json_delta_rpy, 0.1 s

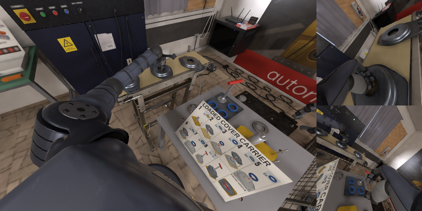R 515 -222 1094, 27 27 -93, 65 66 38, 22, tips 15 28 125, 24 65 125, 7 65 125, -10 40 66, -22 39 60. L 686 458 915, 11 5 -99, -91 -39 -13, 0, tips 15 -37 125, 22 -50 124, 6 -53 124, -10 -40 66, -21 -39 59. Base. Head 38 54. Camera 103 45 1400, 47 36 -81, 62 -79 0

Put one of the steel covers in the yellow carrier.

{"left": {"position": {"x": 9.1, "y": -5.8, "z": 0.4}, "grip": 0.12, "index": {"index_x": 0.8, "index_y": -1.3, "index_z": 0.1}, "middle": {"middle_x": 0.2, "middle_y": -1.2, "middle_z": 0.9}}, "base": {"forward": 0.1, "left": 0.0, "turn_left": -0.1}}
